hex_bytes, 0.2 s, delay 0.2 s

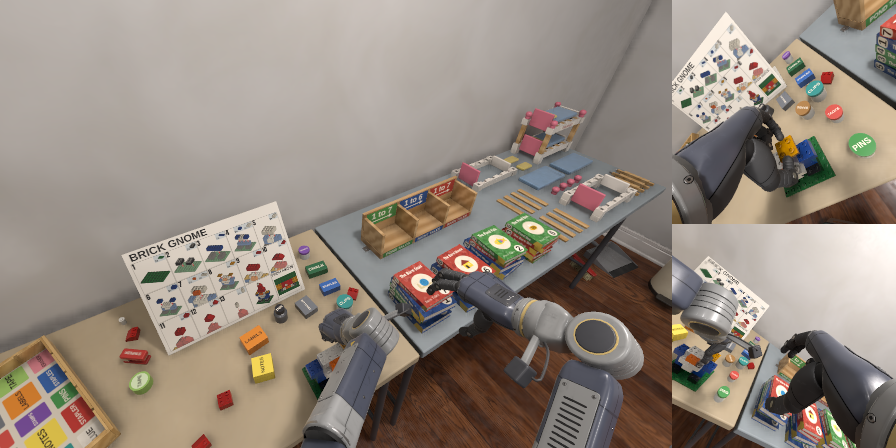R 212 518 359, -25 90 36, -52 -43 74, 75, tips 15 2 124, 24 91 125, 6 92 125, -10 40 66, -21 39 59. L 18 730 414, -1 100 -1, 53 -1 -85, 17, tips 18 -24 108, 17 -65 109, 6 -45 63, -10 -43 56, -22 -42 51. Base. Camera 852, 0 65 76, 100 0 0

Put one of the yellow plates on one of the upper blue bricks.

80080080080080080039A800800800800800800800800800800800800800800800802801827800800800FC3800800800800800800800800800800800800800800800800800800
